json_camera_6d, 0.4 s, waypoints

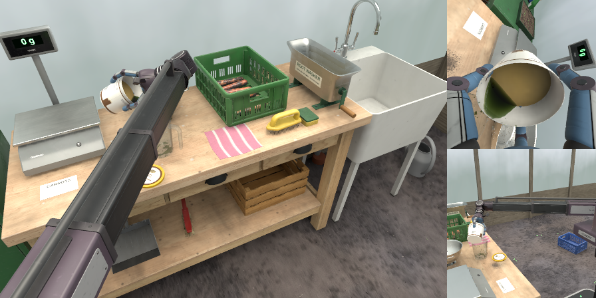R -344 -195 1118, -87 31 37, -16 -91 38, 99, tips 0 -59 147, 50 27 147, -49 26 147. Camera 1720, -3 -76 -65
{"arm": {"position": [-0.344, -0.195, 1.118], "rotation": [-0.456, -0.274, -0.846, -0.163, -0.909, 0.383], "gripper": 0.099, "thumb": [0.000, -0.059, 0.147], "index": [0.050, 0.027, 0.147], "middle": [-0.049, 0.026, 0.147]}}

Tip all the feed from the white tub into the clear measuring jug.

{"arm": {"position": [-0.342, -0.161, 1.147], "rotation": [-0.450, -0.276, -0.849, -0.159, -0.911, 0.381], "gripper": 0.084, "thumb": [0.000, -0.048, 0.147], "index": [0.034, 0.019, 0.146], "middle": [-0.029, 0.022, 0.145]}}
